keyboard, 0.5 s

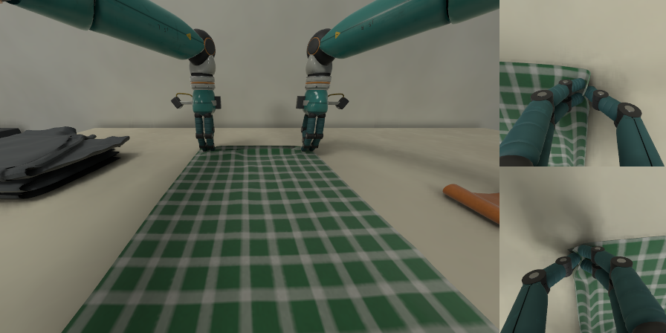R 168 156 458, -1 100 -4, 0 -4 -100, 0, tips 0 -12 146, 12 2 146, -12 3 147. L -119 155 461, -1 100 -4, 0 4 100, 0, tips 0 11 146, 12 -5 147, -12 -5 147. Base. Head 0 26. Camera 974, 0 44 90, 100 0 0

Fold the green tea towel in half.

R> r5 w15 i1 L> r4 w12 i1
